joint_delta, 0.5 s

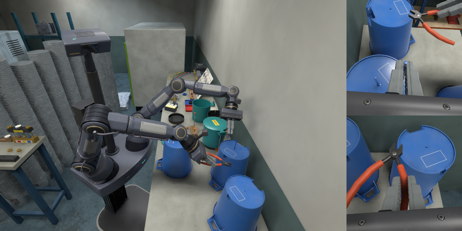R joints -29 38 6 86 118 -29 39, 611 64 317, 71 25 -66, 48 -86 18, 11. L joints 18 38 5 48 26 85 98, 623 275 359, 26 -70 -66, -91 -40 7, 3. Torso joints 588. Base. Camera 729 -481 908, -44 72 -54, 86 52 0

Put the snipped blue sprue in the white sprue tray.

R500501499500499502501489 L500501500498500500500497 B437634499
